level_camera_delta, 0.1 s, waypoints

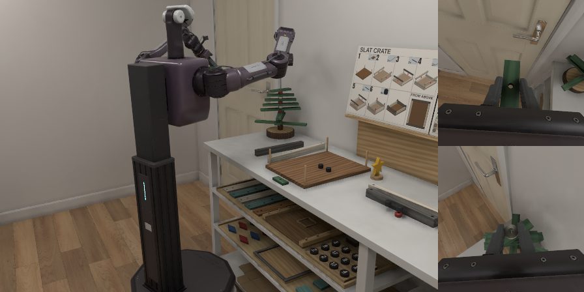R 327 299 2227, 6 71 70, 100 0 -8, 22. L -46 281 2490, 58 71 40, 57 0 -82, 29. Base. Camera 668, -1 30 95, 100 4 0

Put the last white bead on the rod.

R500505516500501500478 L500501500500500500471 B500500500
